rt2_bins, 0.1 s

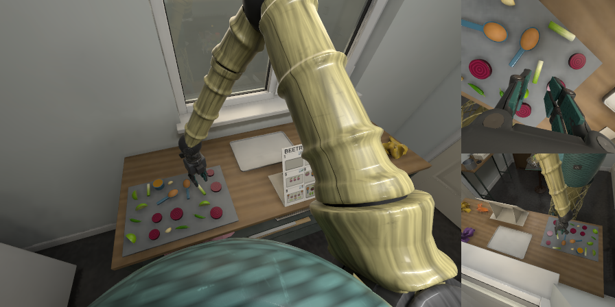R 617 3 119, -1 -1 -100, 39 -92 0, 37. Base. Head -15 48. Camera 126 -21 816, 65 -17 -74, -26 -97 0

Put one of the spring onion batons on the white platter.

0 128 128 123 128 128 128 171 128 128 128 128 128
